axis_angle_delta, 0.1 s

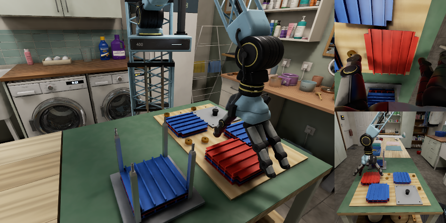R 784 274 76, 0 0 -100, 91 41 1, 152, tips 0 -92 176, 30 124 157, 0 91 179, -30 125 157. Base. Camera 1213 17 413, -89 7 -44, 7 100 1

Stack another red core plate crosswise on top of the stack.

position: 0.0 0.0 -1.6; rotation: -0.09 -0.01 -1.00 0.3; thumb: 0.0 0.0 0.0; index: 0.0 0.0 0.0; middle: 0.0 0.0 0.0; ring: 0.0 0.0 0.0
base: 0.0 0.0 0.0
